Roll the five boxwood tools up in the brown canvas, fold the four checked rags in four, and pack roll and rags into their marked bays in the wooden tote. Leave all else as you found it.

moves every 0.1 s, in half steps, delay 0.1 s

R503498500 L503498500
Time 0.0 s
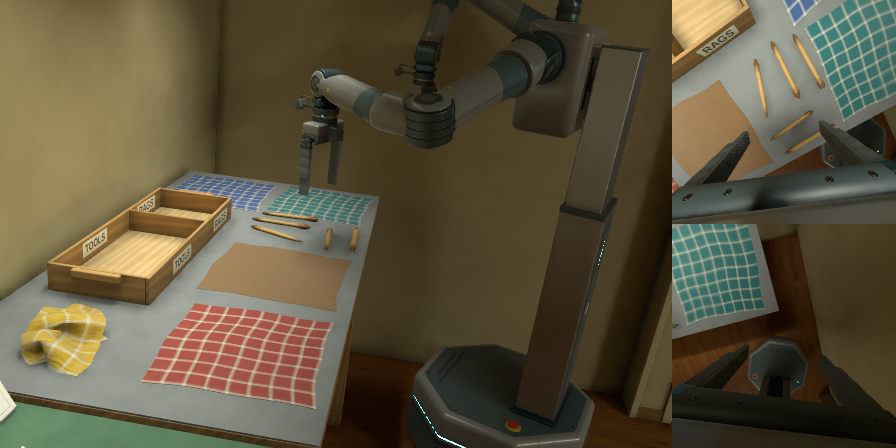C520 R575600748500600500551500586128e604475803 L501617640500600500551500586128e556554575

L516492512
L535482533
L561470558
L580460579
L593454591e474518533
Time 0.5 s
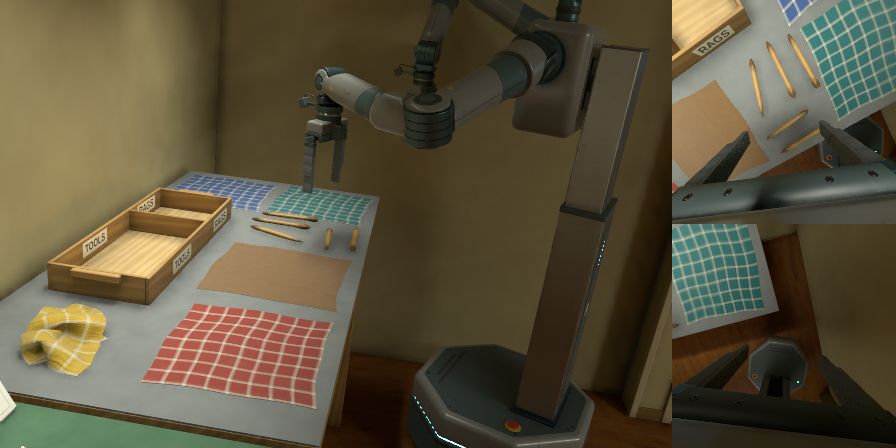C520 R575600747500600500551500586128e604475803 L505616643500600500551500586128e556555576

L599452597e466510539
L600450598e456496544
L601450599e447484549
L601452599e439474558
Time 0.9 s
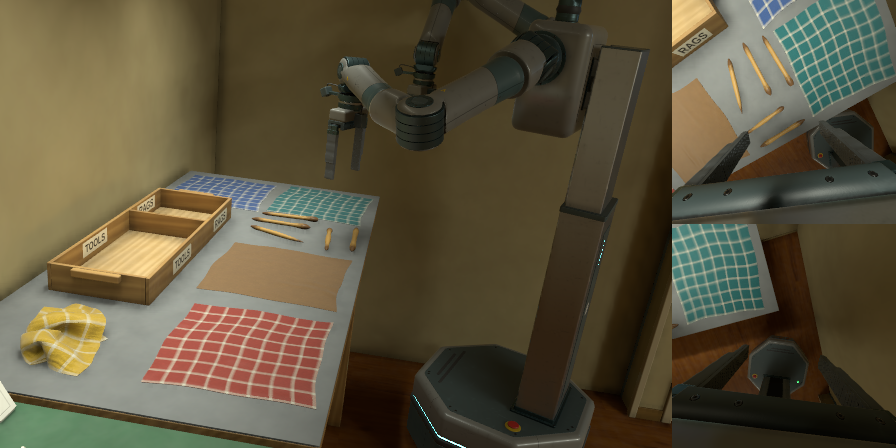C520 R575600747500600500551500586128e604475803 L518609657500600500551500586128e552557581

L604450599e434472570
L599454594e433470574
L590456585e435468577
L568466565e449472562
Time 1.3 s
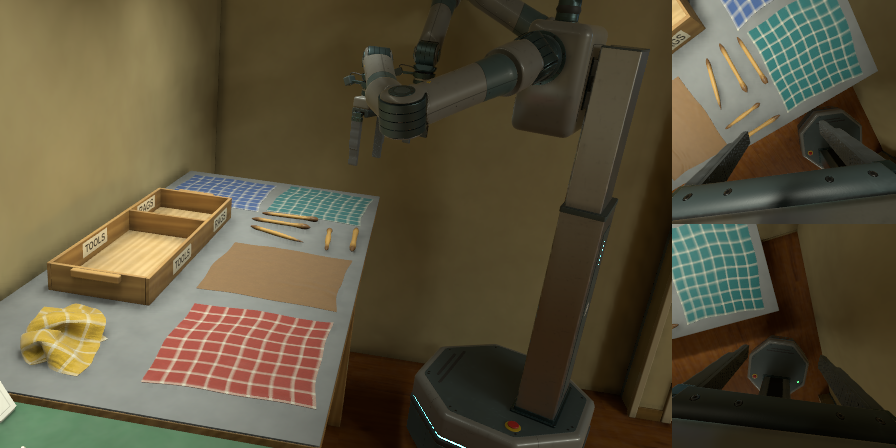C520 R575600747500600500551500586128e604475802 L531603670499600500551500586128e542553590

L543478539e470482538
Le486490517
hold
hold
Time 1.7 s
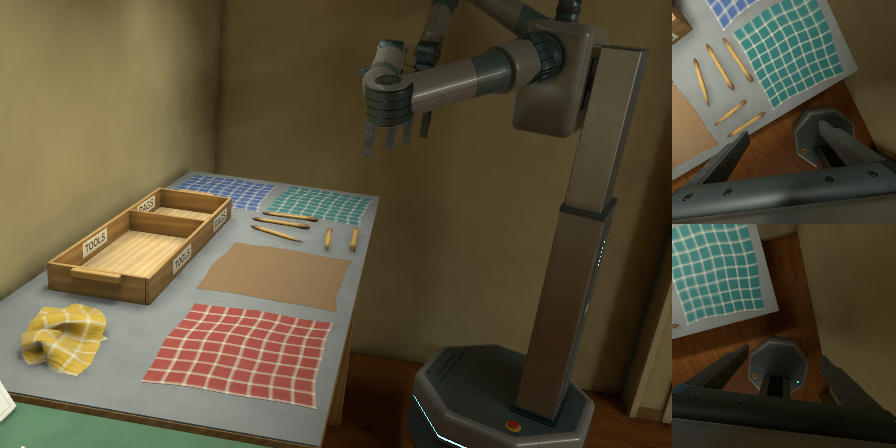C520 R575600748500600500551500586128e604475802 L541598680500600500551500586128e536550597

hold
L503498503
hold
hold
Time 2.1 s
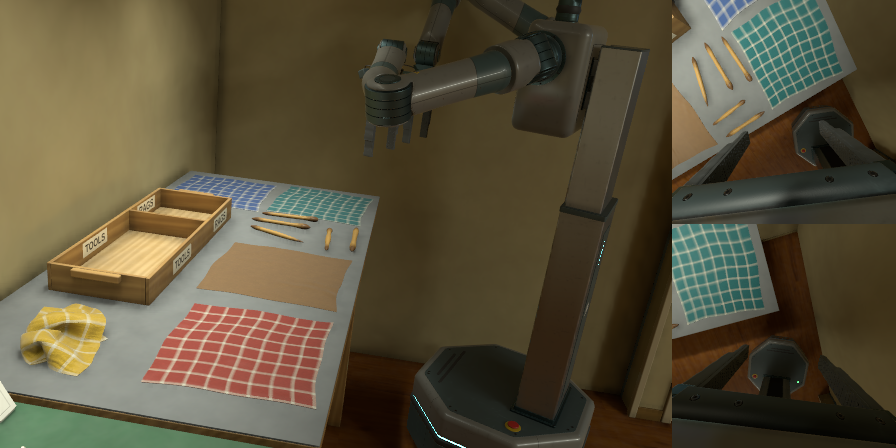C520 R575600747500600500551500586128e604475802 L541598680500600500551500586128e536549598

L506496503
hold
hold
L504496504
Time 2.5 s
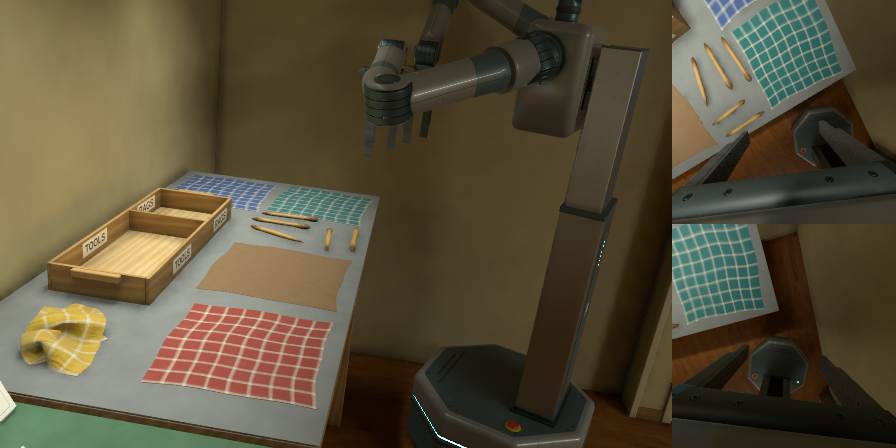C520 R575600747500600500551500586128e604475802 L542598680500600500551500586128e536550598

hold
hold
hold
hold
L503498500 B501503501
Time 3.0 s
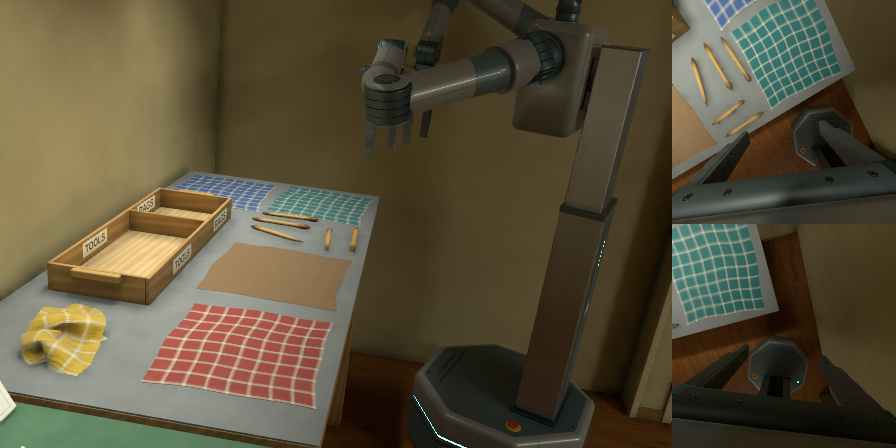C520 R575600747500600500551500586128e604475802 L542598680500600500551500586128e536550598

B502509504
B503516507
B504524510
B505531512
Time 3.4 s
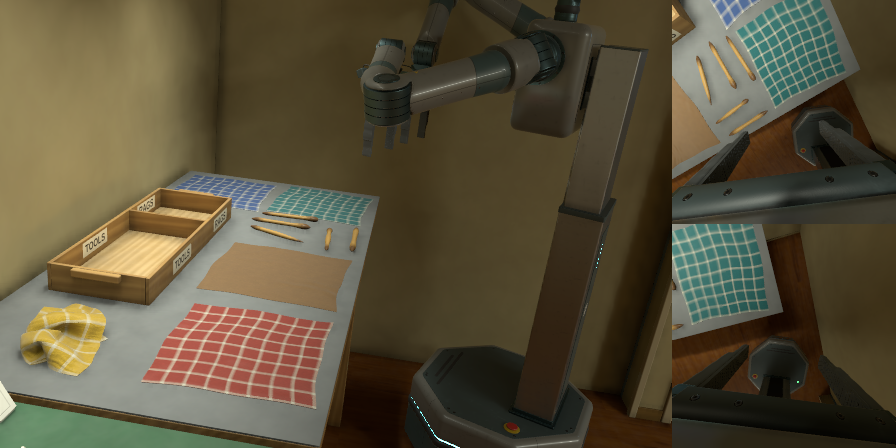C520 R572600744500600500550500587128e601475799 L539598676500600500550500587128e535550594

B506537515
B507543517
B508549520
B509554522
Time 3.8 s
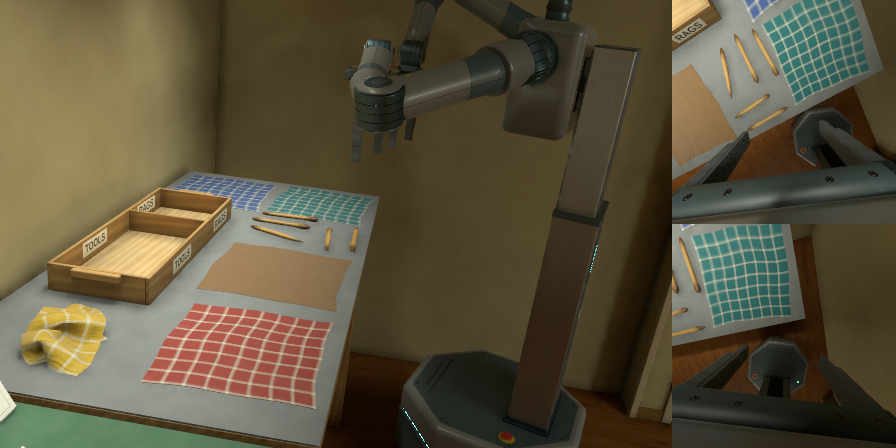C520 R561600729500600500547500588128e587475785 L531598660500600500546500589128e530550578

B509558524
B509562526
B510566527
B511568528
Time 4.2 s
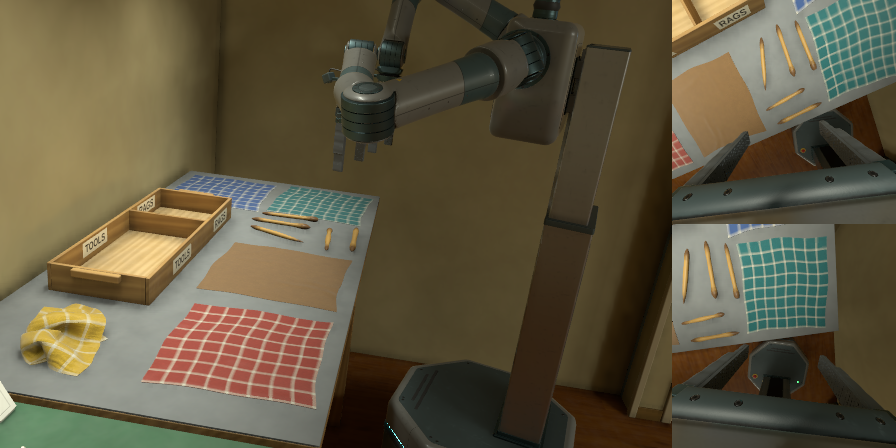C520 R541600699500600500540500592128e566475761 L517598628500600500540500592128e523550550

B511570529
B511571530
B511572530
B511571529
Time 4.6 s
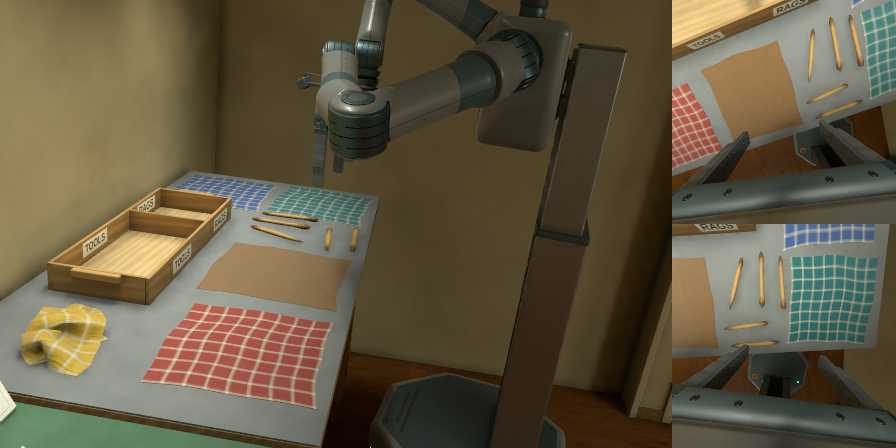C520 R523600666500600500532500595128e543475729 L505598593500600500532500595128e517550516

B510570528
B510567528
B510565527
B510561525
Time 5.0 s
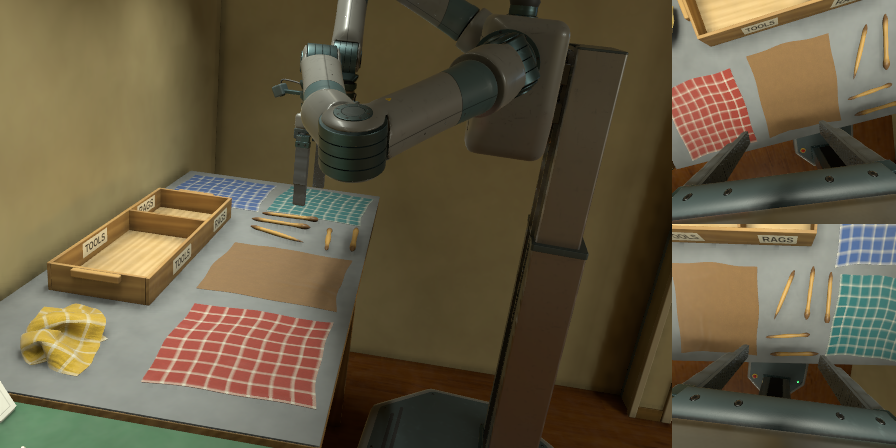C520 R508600631500600500524500597128e523475696 L496598557500600500524500597128e514550481

B509558523
B509552522
B508547520
B507541517
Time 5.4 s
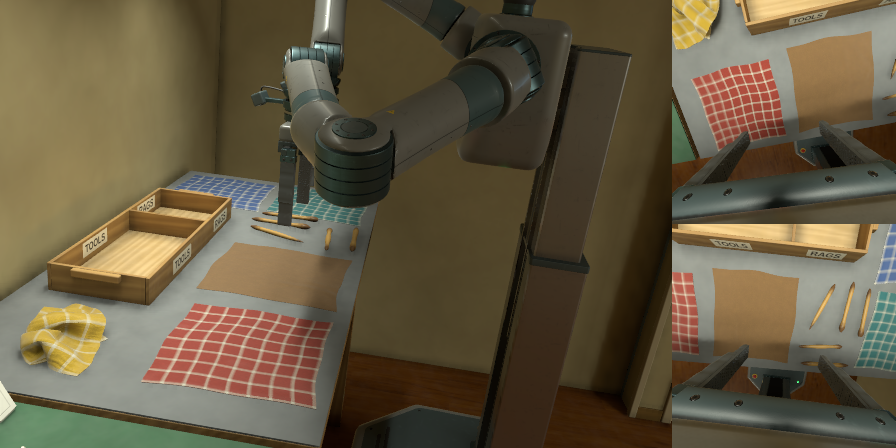C520 R498600602500600500518500598128e508475667 L490598528500600500518500598128e513550452

B505536514
B505529512
B504522509
B503514506
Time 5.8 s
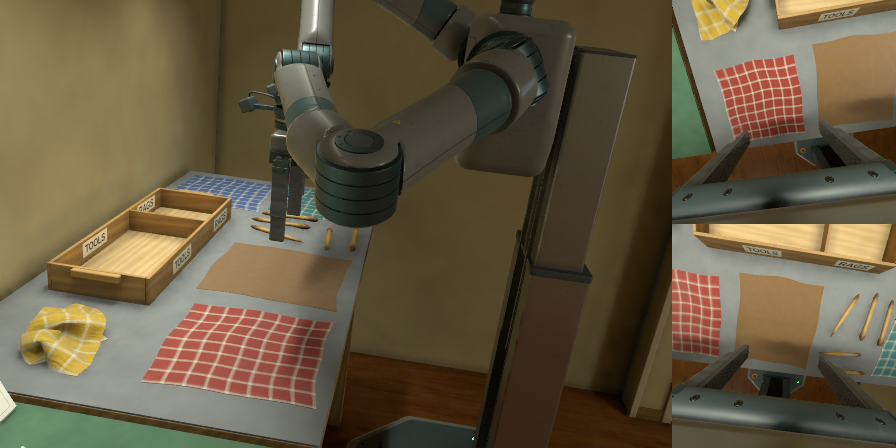C520 R493600586500600500514500599128e499474649 L488598512500600500514500599128e514550434

B501507503
hold
hold
hold
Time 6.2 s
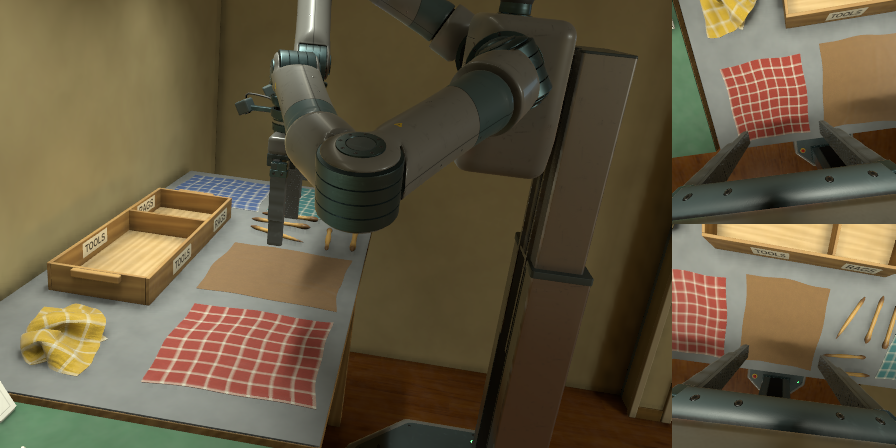C520 R492600582500600500513500599128e497475644 L488598507500600500513500599128e514550429

hold
R501500499
hold
hold
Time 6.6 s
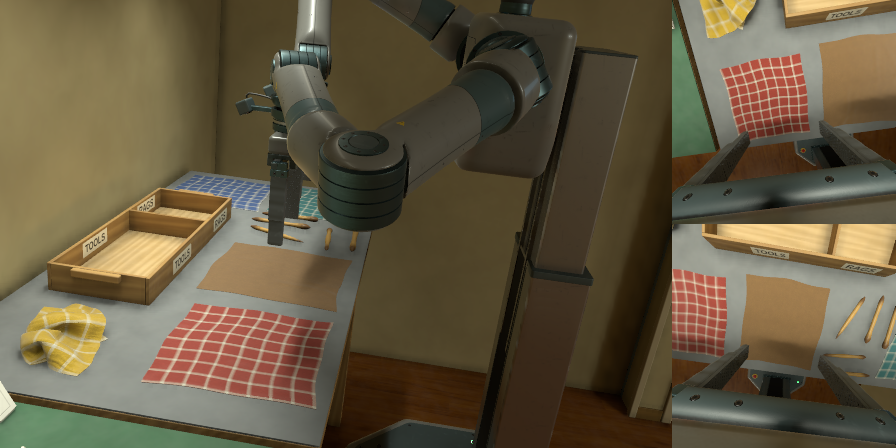C520 R492600581500600500513500599128e497475643 L488598507500600500513500599128e515550429

hold
hold
hold
hold
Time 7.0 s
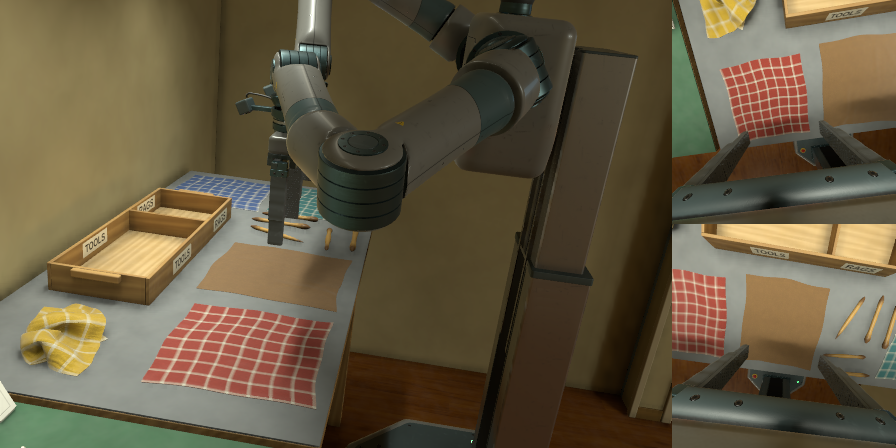C520 R492600582500600500513500599128e497475644 L488598507500600500513500599128e515550429

R498510526500500500492e495518528
R493524554500502500482e490546568
R489538587e489578616
R486548608500504500489e494600643
R485554621e505612660
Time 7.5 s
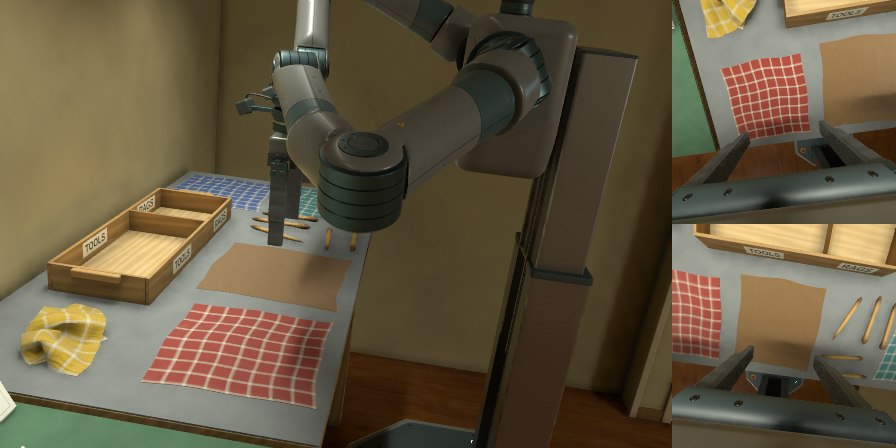C520 R491603587500600500514500599110e496479651 L488598506500600500513500599128e515550429

R483558625500504500489e518606650
R482558626501504501500e531608648
R482558624501504501489e540594638
R482556624501504501500e550598633
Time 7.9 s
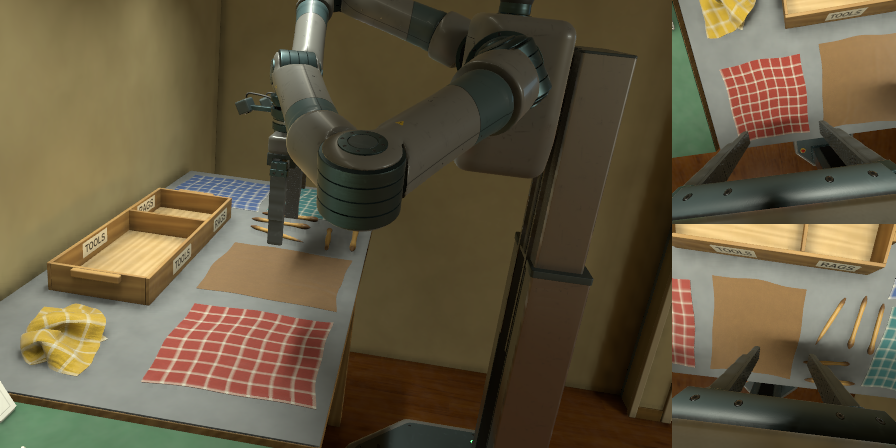C520 R488610603501600500515500599088e498495674 L488598507500600500513500599128e515550429

R482558626501504501489e557582620
R482558626501504501500e562582612
R483558628501504501490e566574602
R482556626500504500500e567562592
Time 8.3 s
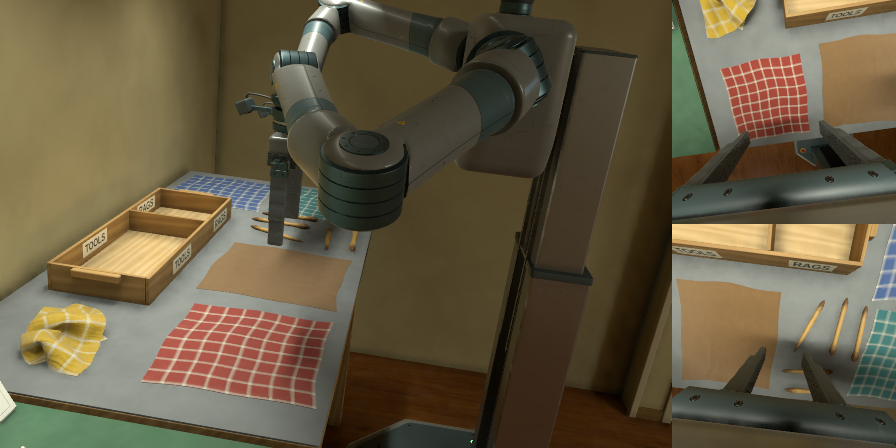C520 R485619621500600500517500599066e506509693 L488598507500600500513500599128e515550429

R482556626500504500489e570560586
R482558626500504500500e568554573
R482560624501504501491e562552565
R483566616501504501500e559560554 Le496504502
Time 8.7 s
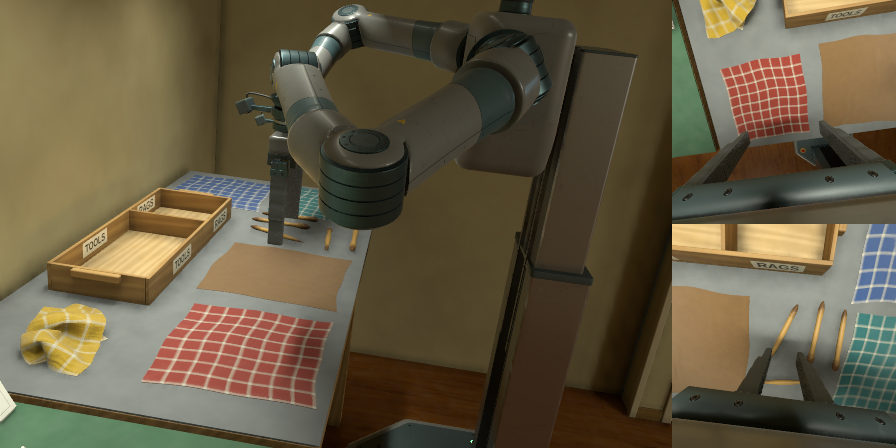C520 R482629642501600499519500598045e516518707 L488598507500600500513500599128e515549429

R484570601501504501500e551566543
R491578574e530562523
R496582548
R499580524
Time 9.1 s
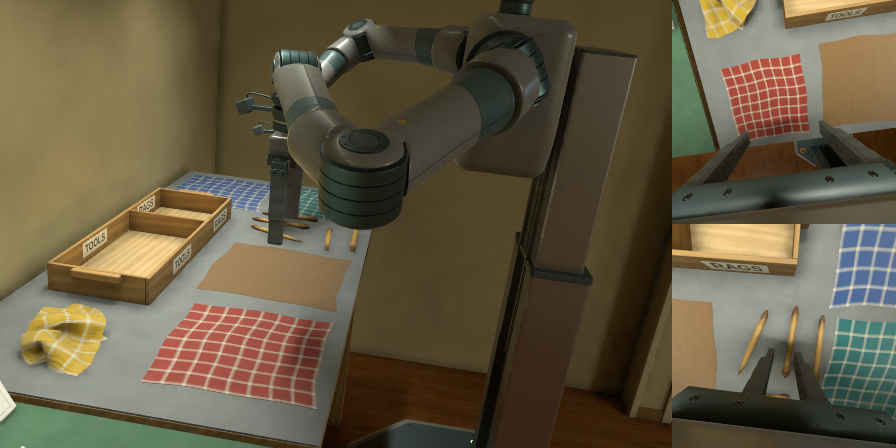C520 R479639658501600500521500598036e525527715 L488598507500600500513500599128e515549429

R500570511
R500548503
hold
hold
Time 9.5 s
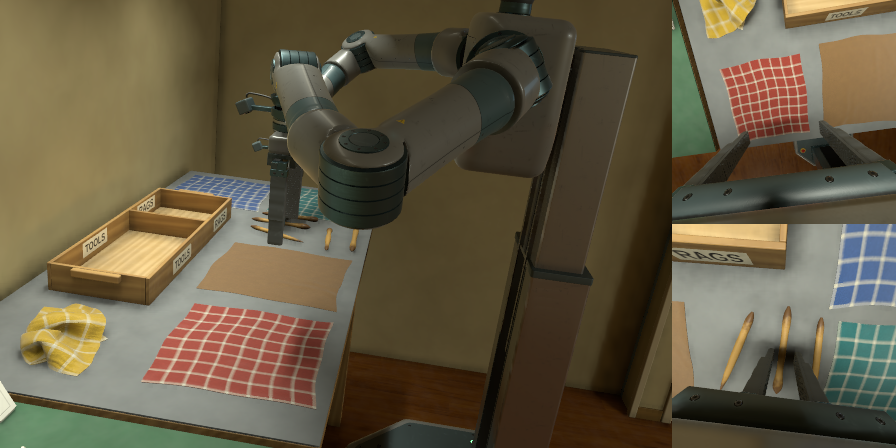C520 R479650661500600500521500598036e524534714 L488598507500600500513500599128e515549429

R503502500
hold
hold
R503500500500500500464
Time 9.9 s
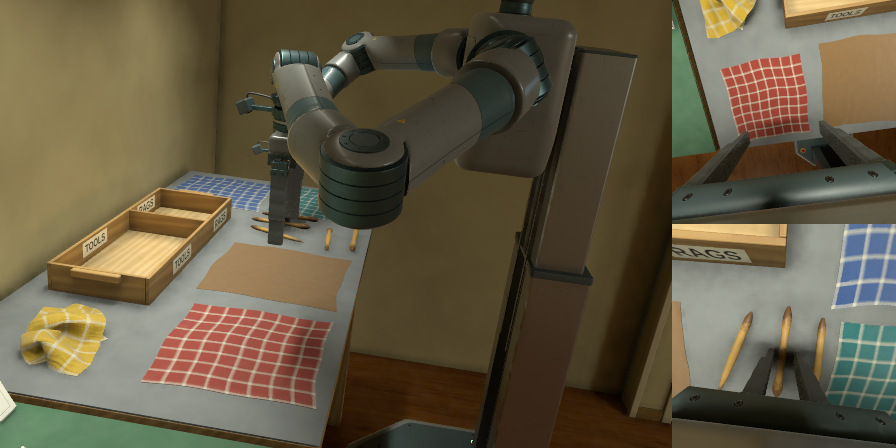C520 R479652661500600500521500598036e524535713 L488598507500600500513500599128e515549429

hold
hold
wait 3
R501472499
R501444496500498500500
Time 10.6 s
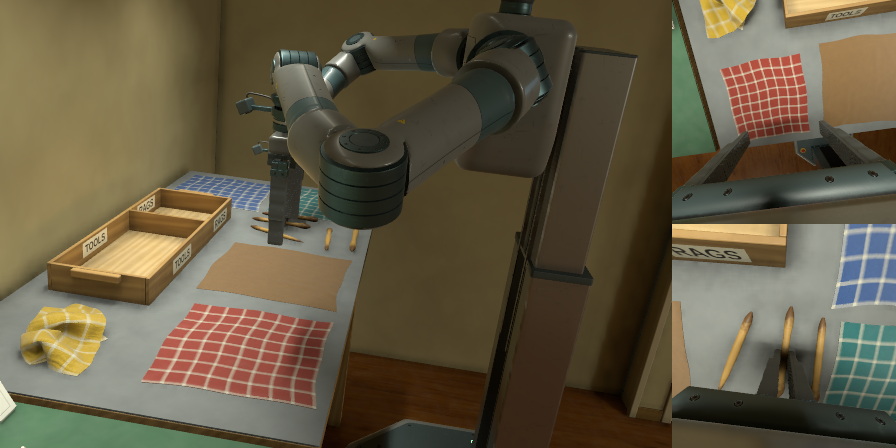C520 R479652661500600500521500598014e524535714 L488598507500600500513500599128e515549429

R502424480500490500500e499456504
R508426463500480500500e487458493
R507446443500468500500e471470478
R510468429500458500500e461480468
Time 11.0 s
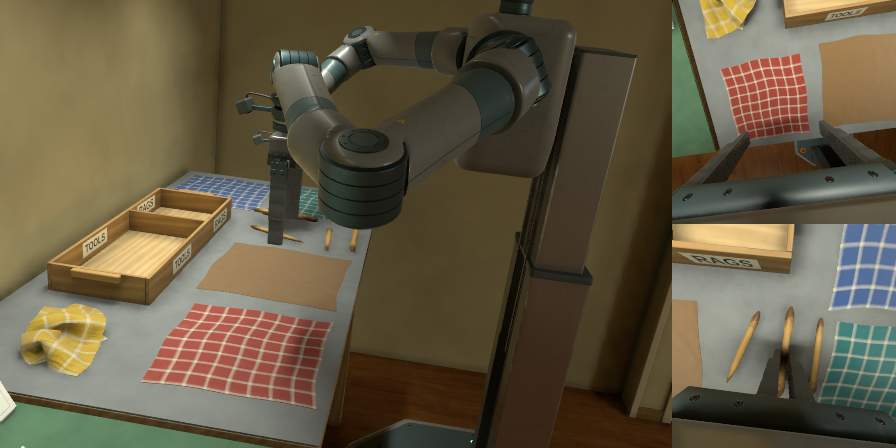C520 R479644659500600500518500598014e525530714 L488598507500600500513500599128e515549429

R509486421500452500500
R511494413500450500500
R512498412500450500500
R512498409500448500500
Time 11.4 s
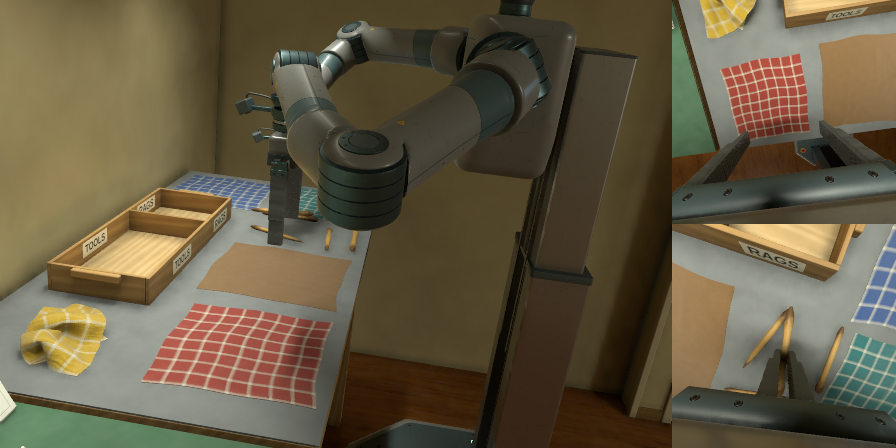C520 R480640650500600500498500600014e519528709 L488598507500600500513500599128e515550429

R513500411499448499500
R511498411499448499500
R511500411500448500500e446500435
R511498411499448501500e447500431
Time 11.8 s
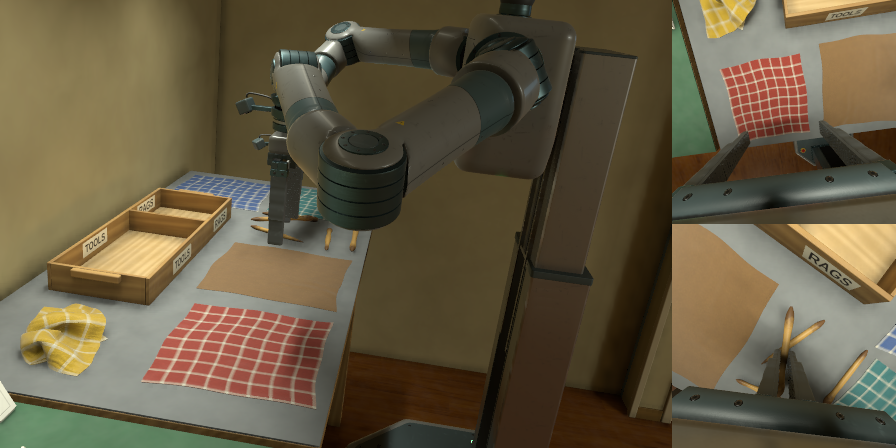C520 R481640635500600500468500595014e511528701 L488598507500600500513500599128e515550429

R512498409499448501500e449500429
R513498411499448501500e452500429
R513500411500448500500
R512500412500448500500
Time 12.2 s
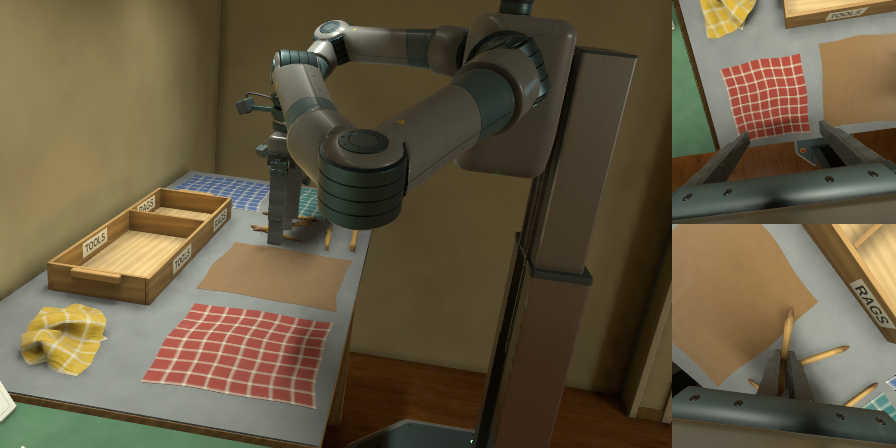C520 R483640621500600500444500583014e503528691 L488598507500600500513500599128e515549429

R511498411500448500500
R511498411500448500500
R511498411500448500500
R512500412500448500500
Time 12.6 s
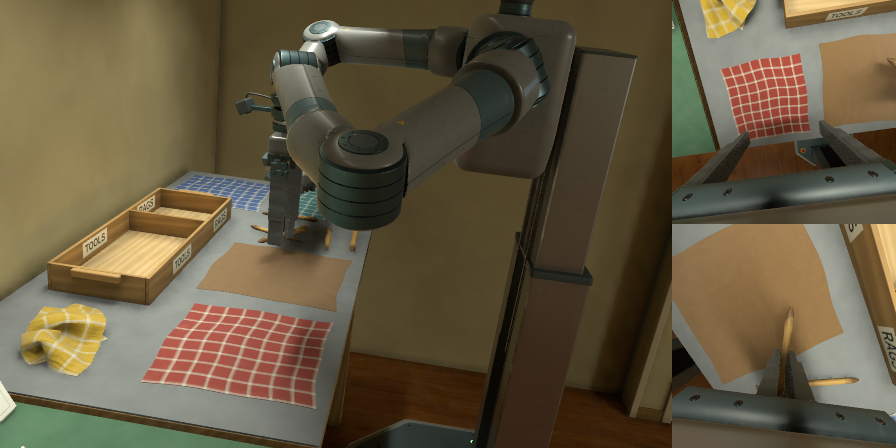C520 R484640607500600500424500565014e496529679 L488598507500600500513500599128e515549429

R512500412499450501500e467500416
R512500412499450501500
R512500412497448500500
R511504416500450500500
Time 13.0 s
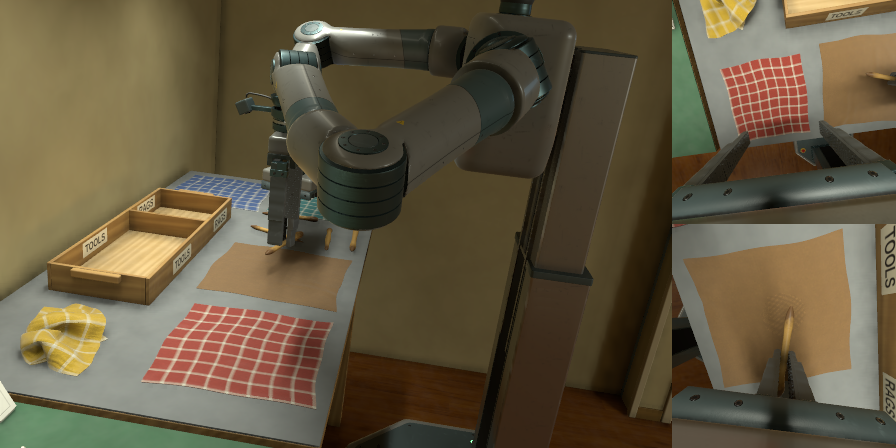C520 R485640594500600500409500542014e491529667 L488598507500600500513500599128e515549429

R511512428500456500500
R508524442500464500500
R507538460
R505548477
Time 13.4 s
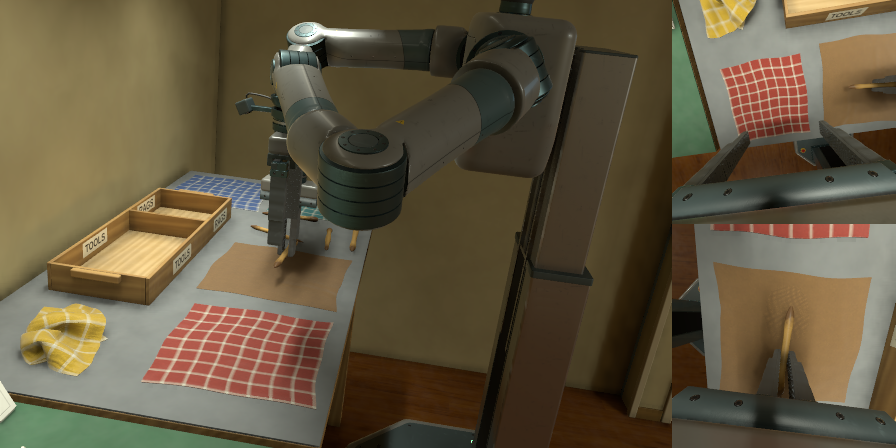C520 R487642582500600500402500519014e488530655 L488598507500600500513500599128e515549429

R503550489
R503546497499498501500
R503532500
hold
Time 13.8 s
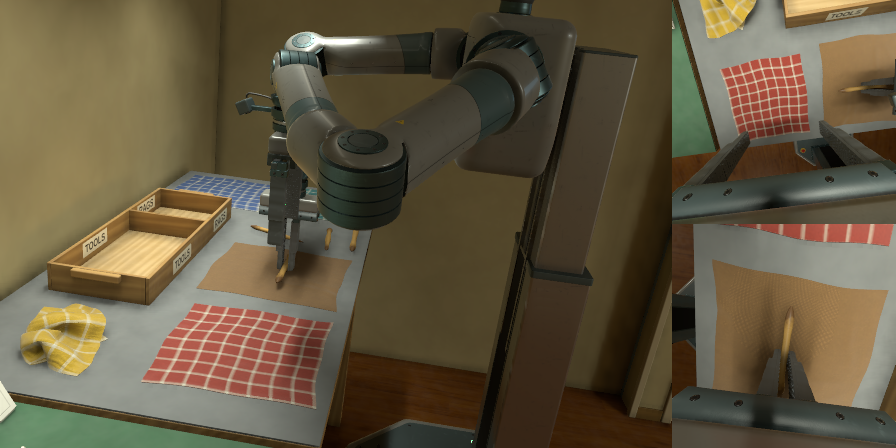C520 R487649579500600500401500514014e488536651 L488598507500600500513500599128e515549429

hold
R501500501
hold
hold
hold
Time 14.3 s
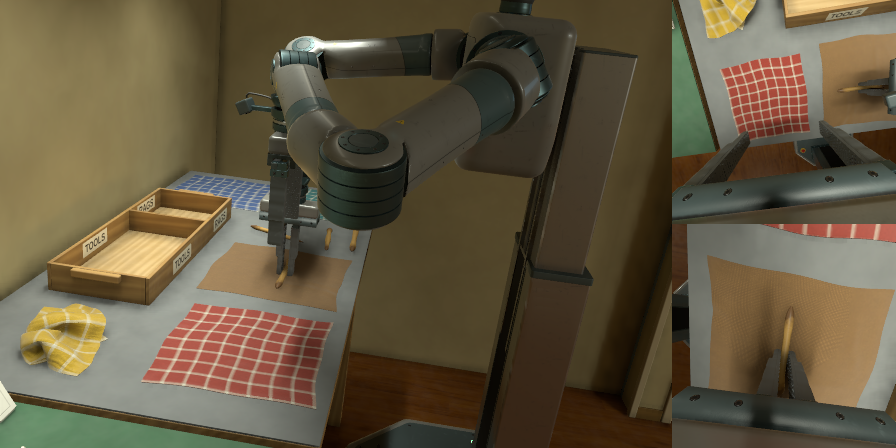C520 R487652579500600500401500514014e488538651 L488598507500600500513500599128e515549429

hold
R503496503
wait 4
R501498501500500500510
R501498501500500500506
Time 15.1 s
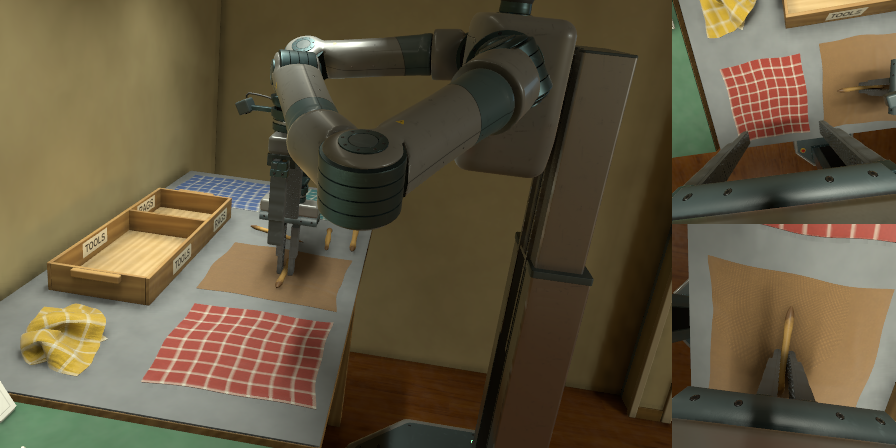C520 R487651579500600500401500514014e488538651 L488598507500600500513500599128e515549429

hold
hold
hold
hold
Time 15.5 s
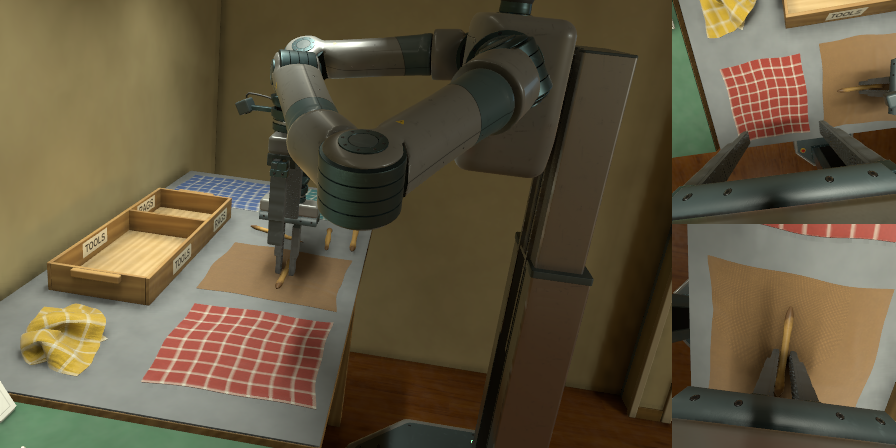C520 R487651579500600500401500514020e488538651 L488598507500600500513500599128e515549429

R504470501e496472499
R503440506
R502420521500508500500
R501420542500518500503
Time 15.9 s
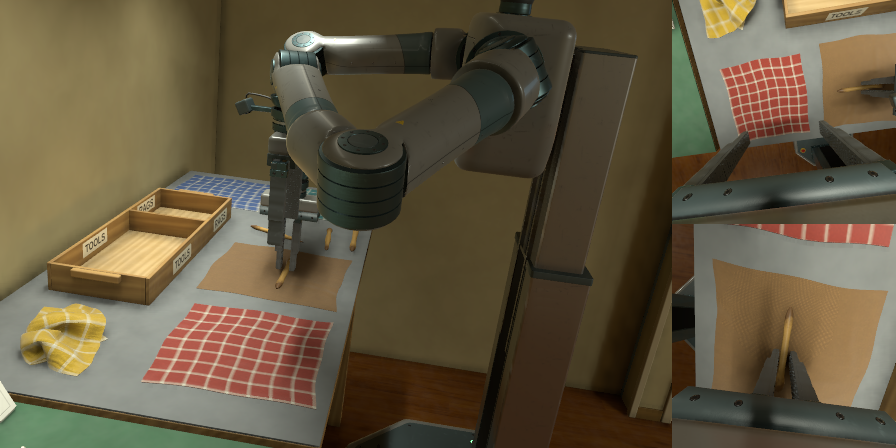C520 R487647579500600500401500514020e487535651 L488598507500600500513500599128e515549429

R502440568500530500500
R501462589500540500500
R500482605500546500500
R499492612500550500500e535488602
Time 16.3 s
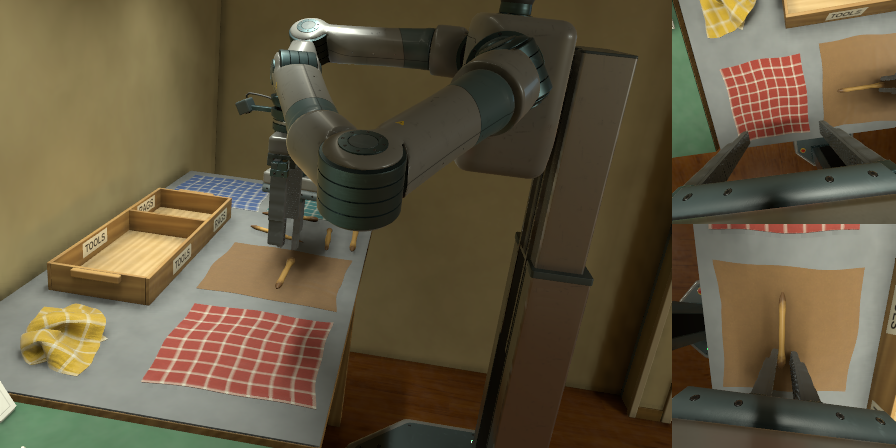C520 R487638587499600500403500526023e489528660 L488598507500600500513500599128e515549429

R499496615500552500500
R500498613500552500500
R500498616501552499500
R500500616501552499503
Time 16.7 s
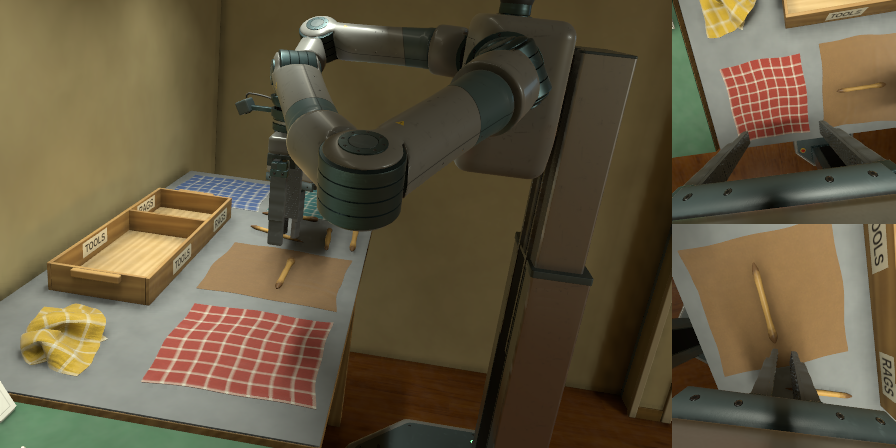C520 R486637606499600500415500553023e495526676 L488598507500600500513500599128e515549429

R499500617500552500500
R500500616500552500500e562498595
R500498616500552500500e565492592
R500498616500552500500e566492585
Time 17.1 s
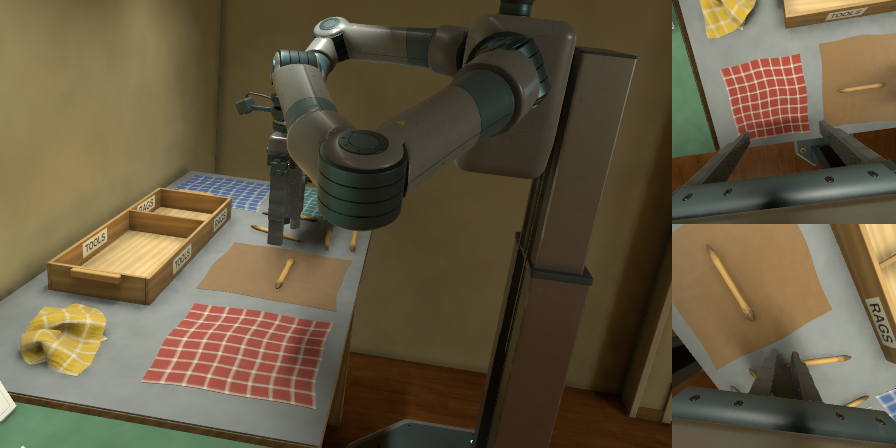C520 R486638621500600500430500572026e504526692 L488598507500600500513500599128e515549429

R499498615500552500500e567492580
R499498615500552500503
R499498615500552500500
R500500616500554500500
